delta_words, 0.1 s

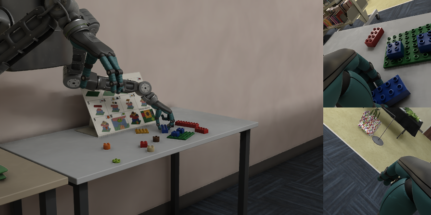R -152 171 1103, 0 100 0, 86 0 -52, 96, tips 15 -12 123, 21 106 124, 4 106 125, -13 107 122. L 13 547 2172, 0 100 -1, -100 0 -8, 29, tips 15 -24 125, 24 -68 126, 6 -68 126, -10 -40 66. Base. Camera 1308, 0 20 98, 100 0 0

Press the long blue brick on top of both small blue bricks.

R right 0 L right 0 close 16t501483495i499506498m500507497r500500498 B500500500
